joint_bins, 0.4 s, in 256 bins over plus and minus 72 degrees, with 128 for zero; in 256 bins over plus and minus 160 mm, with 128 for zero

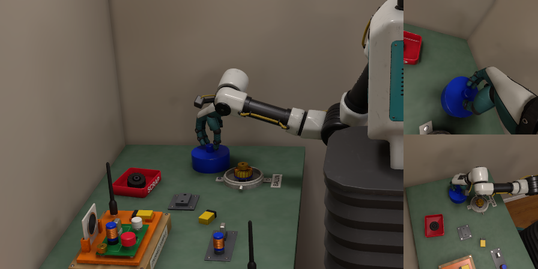R joints 18 21 89 -2 -78 39, 516 -431 71, 0 1 -100, 76 -65 0, 36, tips 15 21 124, 23 72 125, 6 72 125, -10 40 66, -21 39 59. Torso joints 397. Base. Camera 66 1303 827, 24 -89 -38, -97 -24 -6

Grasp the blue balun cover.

128 128 126 127 130 128 9 128 139 128 128 118 128 128 117 128 128 128 128 128 128 128 128 128 128 128
